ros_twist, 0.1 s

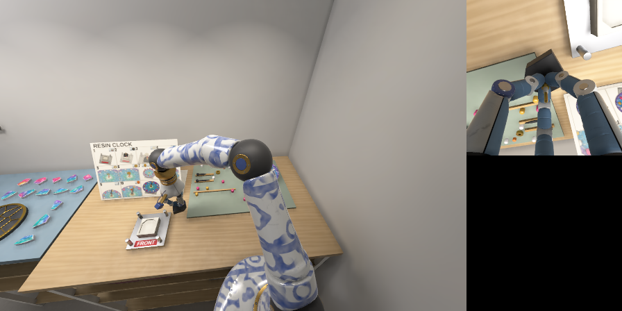R 439 342 114, 0 0 -100, 72 69 0, 3, tips 0 -8 146, 9 5 146, -10 6 146. Base. Camera 25 143 704, 77 -8 -64, -10 -99 0

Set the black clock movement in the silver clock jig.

twist: {linear: {x: -0.071, y: 0.166, z: 0.002}, angular: {x: -0.04, y: 0.00, z: 1.67}}
gripper: {position: 0.005}
thumb: {thumb_x: 0.000, thumb_y: 0.000, thumb_z: 0.000}
index: {index_x: 0.000, index_y: 0.000, index_z: 0.000}
middle: {middle_x: 0.000, middle_y: 0.000, middle_z: 0.000}
cmd_vel: {linear: {x: 0.000, y: 0.000}, angular: {z: 0.00}}
